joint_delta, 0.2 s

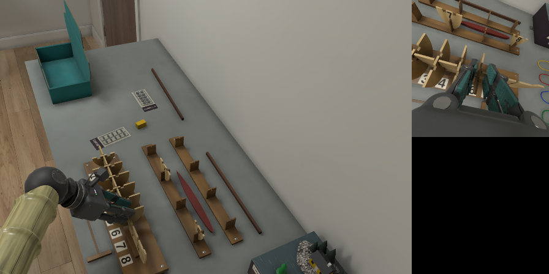R joints 139 82 27 139 40 63 80, 601 -406 103, 65 -12 -75, -18 -98 1, 22. Torso joints 585. Camera 374 -966 948, 47 55 -69, 80 -59 8

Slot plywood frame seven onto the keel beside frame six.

R513480515501530522519500
